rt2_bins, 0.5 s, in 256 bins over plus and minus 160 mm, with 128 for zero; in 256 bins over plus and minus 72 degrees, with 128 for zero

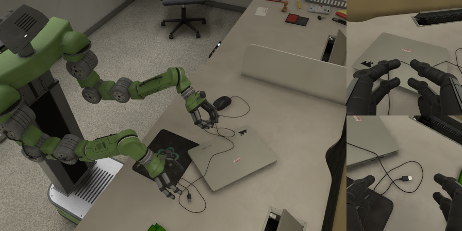R 715 -56 83, 68 12 -72, 41 -88 25, 101, tips 18 -58 147, 18 59 147, -18 61 147, -18 -61 147. L 732 231 134, 79 -22 -58, -27 -96 0, 15, tips 18 17 146, 18 -14 145, -18 -14 145, -18 14 145. Camera 1016 -528 1075, -36 57 -74, 87 48 -5

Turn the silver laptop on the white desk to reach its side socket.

0 134 110 128 124 130 136 61 128 126 127 128 129 127 128 129 127 128 127 127 128 128 128 128 128 128 213 128 128 128 128 128 128 128 128 128 128 128 128
